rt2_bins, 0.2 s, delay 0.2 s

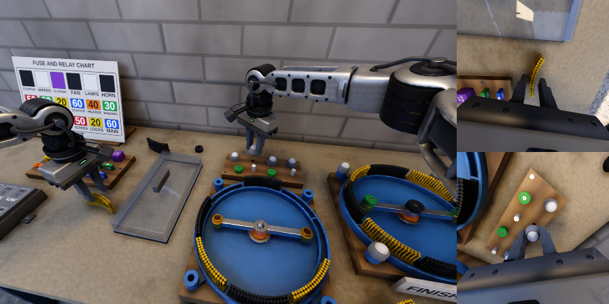R 571 -190 79, 1 0 -100, 88 48 1, 28. L 502 245 60, -1 1 -100, -84 54 1, 24. Base. Camera 124 -17 443, 76 -16 -63, -20 -98 0

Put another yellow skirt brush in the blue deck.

0 91 153 137 128 129 125 255 128 128 126 127 129 128 249 128 128 128
